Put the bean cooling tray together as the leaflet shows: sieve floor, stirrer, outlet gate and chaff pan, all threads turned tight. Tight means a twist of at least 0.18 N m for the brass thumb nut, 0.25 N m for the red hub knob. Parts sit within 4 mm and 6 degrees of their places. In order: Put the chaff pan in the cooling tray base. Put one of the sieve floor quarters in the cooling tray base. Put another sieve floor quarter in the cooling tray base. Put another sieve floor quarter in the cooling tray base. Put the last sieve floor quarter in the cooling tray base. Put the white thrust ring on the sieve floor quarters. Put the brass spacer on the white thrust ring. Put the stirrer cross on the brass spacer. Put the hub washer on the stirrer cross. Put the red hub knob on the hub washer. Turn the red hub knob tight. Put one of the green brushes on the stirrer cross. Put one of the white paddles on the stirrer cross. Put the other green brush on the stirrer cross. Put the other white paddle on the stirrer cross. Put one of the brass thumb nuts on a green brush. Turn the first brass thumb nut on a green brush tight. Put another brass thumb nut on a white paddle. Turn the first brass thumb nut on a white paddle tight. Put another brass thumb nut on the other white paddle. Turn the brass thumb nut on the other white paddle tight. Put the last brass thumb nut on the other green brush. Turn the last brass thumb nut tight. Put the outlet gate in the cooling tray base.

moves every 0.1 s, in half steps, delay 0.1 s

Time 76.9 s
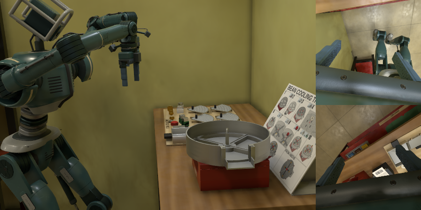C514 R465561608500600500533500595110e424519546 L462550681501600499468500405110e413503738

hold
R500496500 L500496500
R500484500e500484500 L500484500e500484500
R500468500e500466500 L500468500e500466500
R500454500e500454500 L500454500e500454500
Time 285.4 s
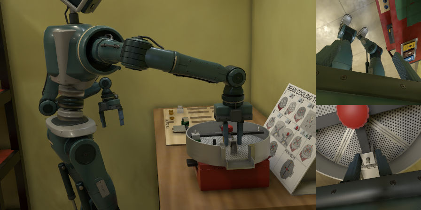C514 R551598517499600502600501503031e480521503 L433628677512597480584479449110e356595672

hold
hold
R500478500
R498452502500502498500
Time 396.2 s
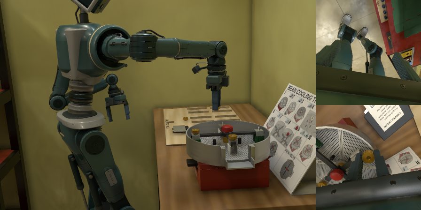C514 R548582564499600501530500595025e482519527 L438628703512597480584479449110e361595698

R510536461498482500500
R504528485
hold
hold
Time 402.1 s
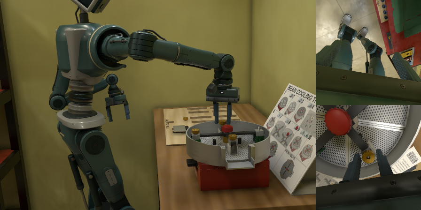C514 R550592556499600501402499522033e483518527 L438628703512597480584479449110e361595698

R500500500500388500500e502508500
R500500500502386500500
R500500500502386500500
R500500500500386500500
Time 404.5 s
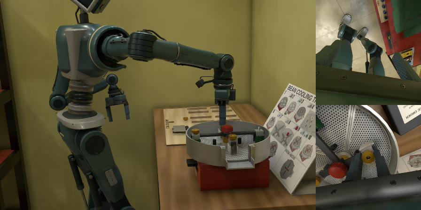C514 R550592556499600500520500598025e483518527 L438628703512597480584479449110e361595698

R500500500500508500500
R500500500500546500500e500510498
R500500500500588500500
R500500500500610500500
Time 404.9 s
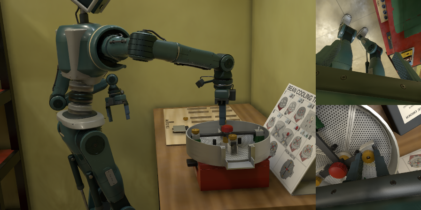C514 R550592556499600500549500587024e483519527 L438627703512597480584479449110e361595698

R500500500498614500500
R500500500498616500500
R500500500498614498500
R500500500498614500500
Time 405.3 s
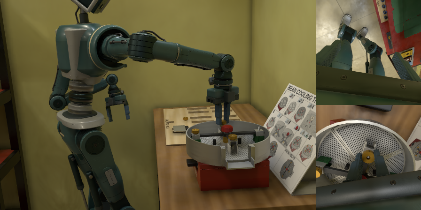C514 R550592556499600501595501532024e483518527 L438628703512597480584479449110e361595698

R500500500498614500500
R500500500498616500500
R500500500498614500500e502506500
R500500500498614500500
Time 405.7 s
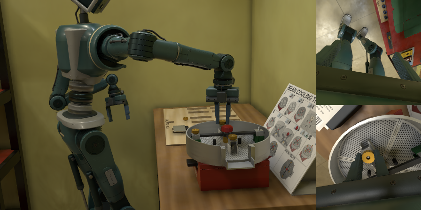C514 R550592556499600501582501443024e483518527 L438628703512597480584479449110e361595698

R500500500498616500500
R500500500498616500500
R500500500498614498500
R500500500498614498500
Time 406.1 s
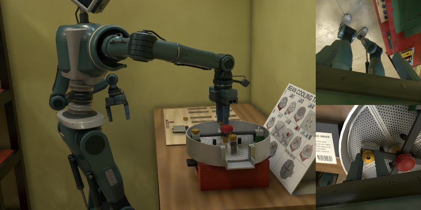C514 R550592556499600501514501401024e483518527 L438628703512597480584479449110e361595698

R500500500498614500500
R500500500498614500500e502506500
R500500500496616500500
R500500500496616500500
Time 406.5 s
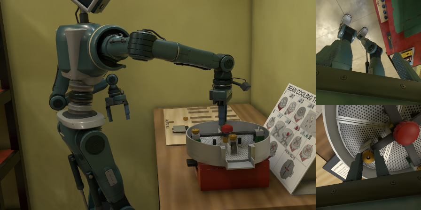C514 R550592556500600501436500423024e483518527 L438627703512597480584479449110e361595698

R500500500498614500500
R500500500498614500500
R500500500498614500500
R500500500498614500500
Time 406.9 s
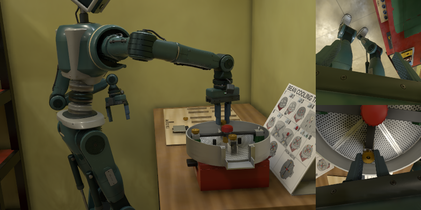C514 R550592556499600500400499496024e483517527 L438628703512597480584479449110e361595698

R500500500500608500500e502506500
R500500500500570500500
hold
hold
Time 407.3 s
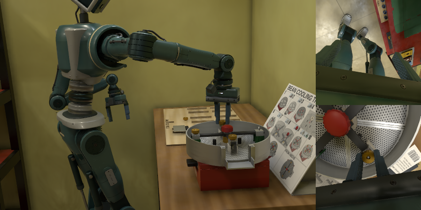C514 R550592556499600500411499545024e483518527 L438627703512597480584479449110e361595698

hold
R500500500500500500510
R500500500500500500509
hold
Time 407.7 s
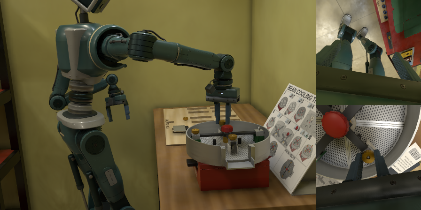C514 R550592556499600500411499545034e483518527 L438628703512597480584479449110e361595698

hold
R500500500500476500500
R500500500500432500500
R500500500500398500500
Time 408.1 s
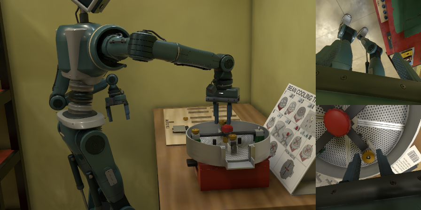C514 R550592556499600500401499515033e483518527 L438628703512597480584479449110e361595698

R500500500500386502500
R500500500502386502500
R500500500502386502500
R500500500502384500500e498506498
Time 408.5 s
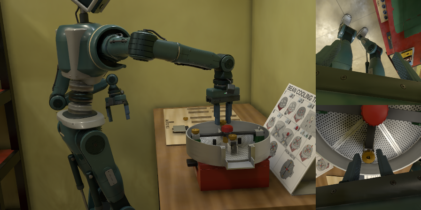C514 R550592556499600500422499438033e484518527 L438628703512597480584479449110e361595698

R500500500502384500500
R500500500502386500500
R500500500500386500500
R500500500500384500500
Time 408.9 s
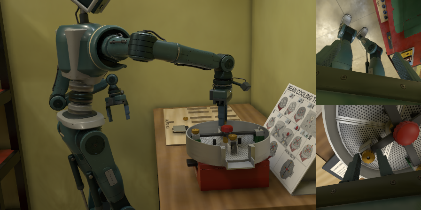C514 R550592556499600500494500400033e483518527 L438627703512597480584479449110e361595698

R500500500502384500500
R500500500502386500500
R500500500502386500500e502506500
R500500500500386502500
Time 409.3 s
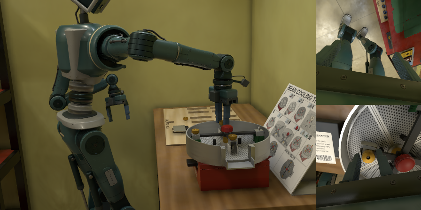C514 R550592556499600500562501421033e483518527 L438627703512597480584479449110e361595698

R500500500500386502500
R500500500502386500500
R500500500502386500500
R500500500502386500500
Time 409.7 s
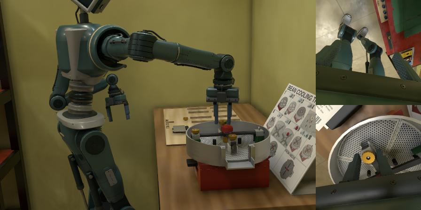C514 R550592556499600500600501492033e483518527 L438628703512597480584479449110e361595698

R500500500500386502500
R500500500500386502500e502506500
R500500500502384500500
R500500500502386500500
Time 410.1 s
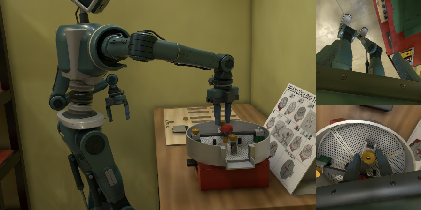C514 R550592556499600500565500576033e483518527 L438627703512597480584479449110e361595698

R500500500500386500500
R500500500500410502481
R500500500500454502500
hold
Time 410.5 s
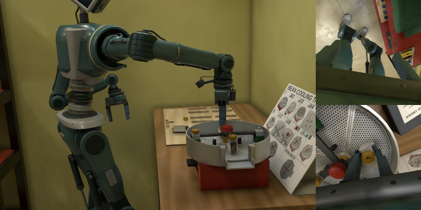C514 R550592556499600500519500598026e483518527 L438628703512597480584479449110e361595698

hold
hold
hold
R500500500500526500500
R500500500500570498500
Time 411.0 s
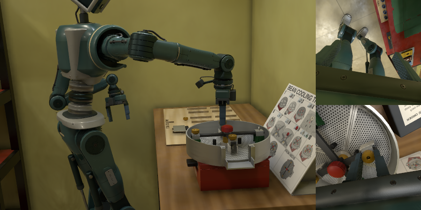C514 R550592556499600500526500597025e483518527 L438628703512597480584479449110e361595698

R500500500500602498500e498504498
R500500500498612500500
R500500500498614500500
R500500500498614500500
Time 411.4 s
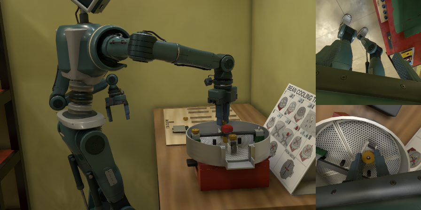C514 R550592556499600501591501542025e483518527 L438628703512597480584479449110e361595698

R500500500498614500500
R500500500498614500500
R500500500498614500500e502506500
R500500500498614500500
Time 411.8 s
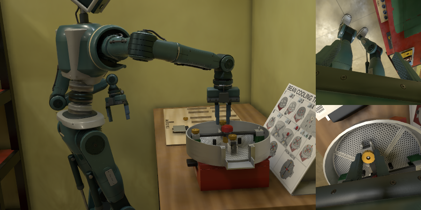C514 R550593556499600501596501471025e483518527 L438628703512597480584479449110e361595698

R500500500498614500500
R500500500498614500500
R500500500498616500500
R500500500498616498500
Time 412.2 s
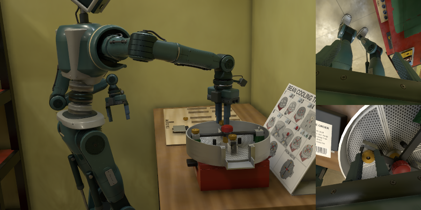C514 R550593556499600501543501410025e483518527 L438628703512597480584479449110e361595698

R500500500498614498500
R500500500498614500500e502506500
R500500500498614500500
R500500500496616500500
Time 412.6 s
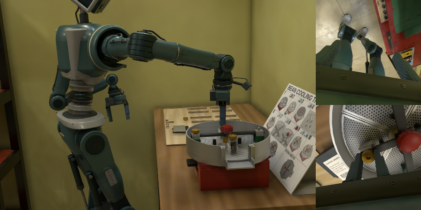C514 R550593556499600501453501412025e483518527 L438627702512597480584479449110e361595698

R500500500496616500500
R500500500498614500500
R500500500498614500500
R500500500498614500500
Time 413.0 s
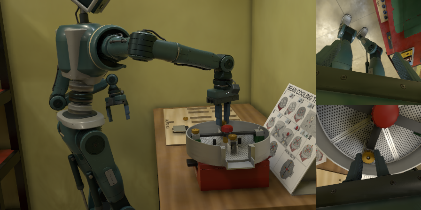C514 R550593556499600501406500465025e483518527 L438628702512597480584479449110e361595698

R500500500498614500500e502506500
R500500500498614500500
R500500500498590500500
R500500500500546500500
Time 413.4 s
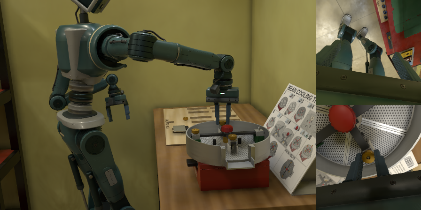C514 R550593556499600500408499540025e483518527 L438627702512597480584479449110e361595698

R500500500500514500500
hold
hold
R500500500500500500510
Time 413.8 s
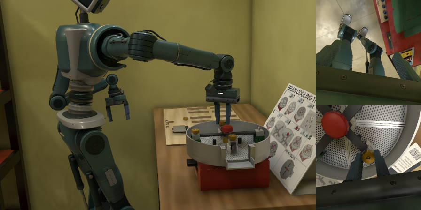C514 R550593556499600500411499546026e483518527 L438628703512597480584479449110e361595698

R500500500500500500508
hold
hold
R500500500500474500500
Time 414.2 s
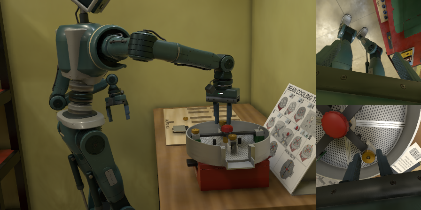C514 R550593556499600500410499544033e483518527 L438628703512597480584479449110e361595698

R500500500500430500500
R500500500502398502500
R500500500502388502500
R500500500500386500500
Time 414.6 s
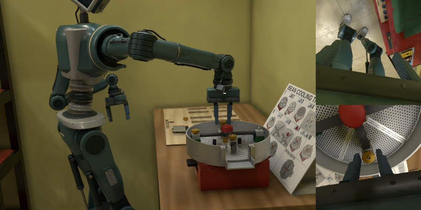C514 R550593556499600500403499474033e484518527 L438628703512597480584479449110e361595698

R500500500500386500500e498506498
R500500500502386500500
R500500502502384500500
R498500500500386500500
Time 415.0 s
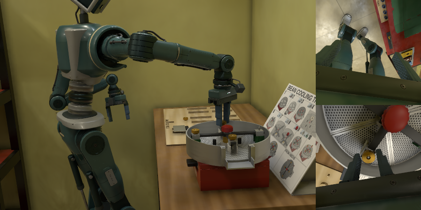C514 R550593556499600500445500416033e483518527 L438628703512597480584479449110e361596698

R500500500500386502500
R500500500502386502500
R500500500502386502500
R500500500502386500500
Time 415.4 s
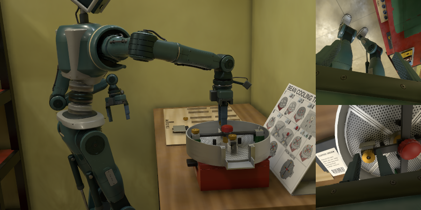C514 R550593556499600500525501403033e483518527 L438628703512597480584479449110e361596698

R500500500502386500500e496506496
R500500500502384500500
R502500500502384500500
R500500500500386500500
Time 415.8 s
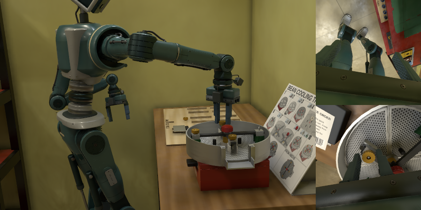C514 R550593556499600500593501463033e483518527 L438628703512597480584479449110e361595698

R500500500500386500500
R500500500500386502500
R500500500502386502500
R500500500502384502500
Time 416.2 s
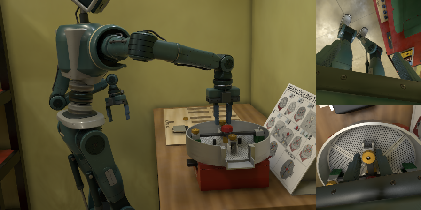C514 R550593556499600500594501534033e484518527 L438628703512597480584479449110e361595698

R500500498502386500500e498506498
R500500500502386500500
R500500500500386500500
R500500500500410500481
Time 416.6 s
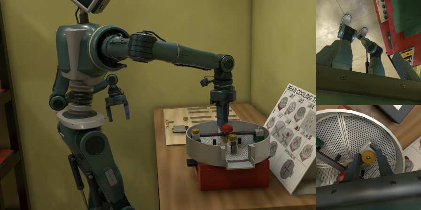C514 R550593556499600500530500595033e483519527 L438627703512597480584479449110e361596698

R500500500500454500500
hold
hold
hold
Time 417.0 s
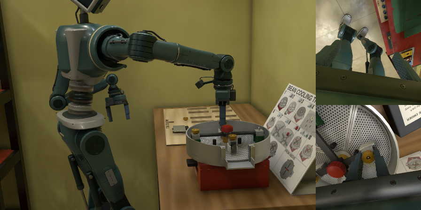C514 R550593556499600500519500598024e483518527 L438628703512597480584479449110e361596698

hold
R500500500500524500500
R500500500500566500500
R500500500500598500500
R500500500498610500500
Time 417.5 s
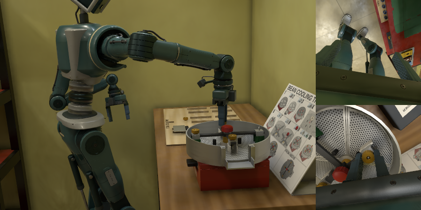C514 R550593556499600501564500577024e483518527 L438628703512597480584479449110e361596698

R500500500498612500500e502504500
R500500500498610500500
R500500500498610500500
R500500500498610500500
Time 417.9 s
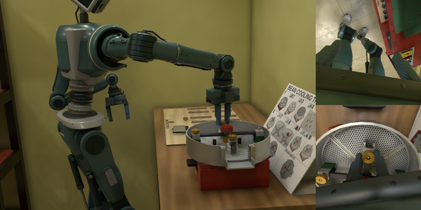C514 R550593556499600501599501517024e483518527 L438627702512597480584479449110e361595698

R500500500498612500500
R500500500498612500500
R500500500498610500500e502506500
R500500500498610500500
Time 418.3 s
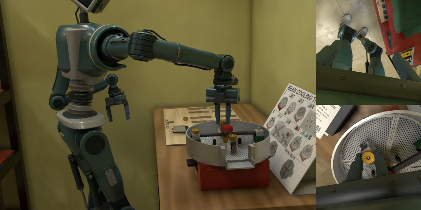C514 R550593556499600501574501433024e483518527 L438628703512597480584479449110e361595698

R500500500498610500500
R498500500498610500500
R498500500498610500500
R498500500498610500500
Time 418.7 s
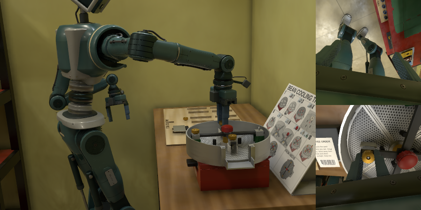C514 R550593556499600501504501400024e483518527 L438628702512597480584479449110e361595698

R500500500496610500500
R500500500496612500500e502506500
R500500500498610500500
R500500500498610500500
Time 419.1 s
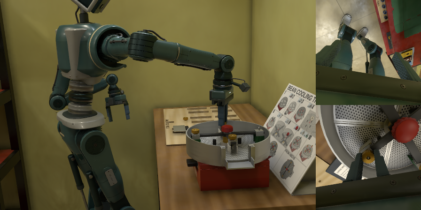C514 R550593556499600501438500421024e483518527 L438627703512597480584479449110e361595698

R498500500498592500500
R498500500498560500500
R500500500498534500500
R500500500498524500500
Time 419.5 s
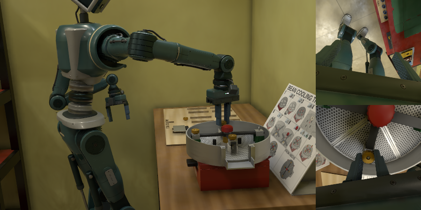C514 R550593556499600500409500459024e483518527 L438628702512597480584479449110e361595698

R500500500500520500500
R500500500500514500500
R498500500500510502500
R498500500500508502500
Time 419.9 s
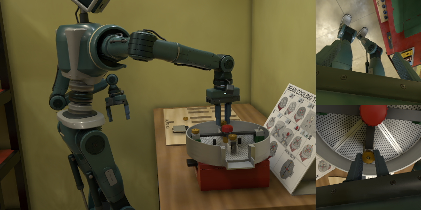C514 R550593556499600500405499469024e483518527 L438628703512597480584479449110e361595698

R498500500500508500500
R498500500500508500500
R498500500500508500500
R500500500500510502500
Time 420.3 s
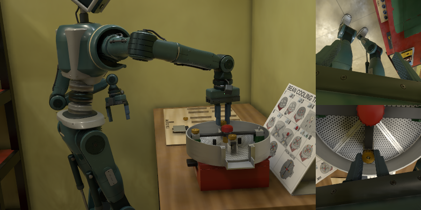C514 R550593556500600501404500474024e483518527 L438628703512597480584479449110e361595698

R498500500498510502500
R500500500500498500500
hold
hold
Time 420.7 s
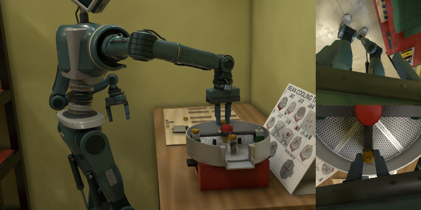C514 R550593556499600501403500474025e483518527 L438628703512597480584479449110e361595698

hold
hold
R500500500500498500510
hold
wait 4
